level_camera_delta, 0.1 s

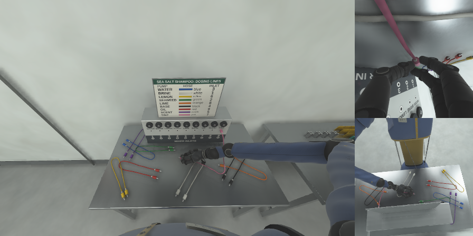R 44 855 466, -74 63 24, -49 -25 -84, 0, tips 0 -9 175, 15 21 179, -15 1 174. Base. Camera 1748, 0 68 73, 100 0 0

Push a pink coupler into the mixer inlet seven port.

R500481500500500500500t500506498i500483494m500501501
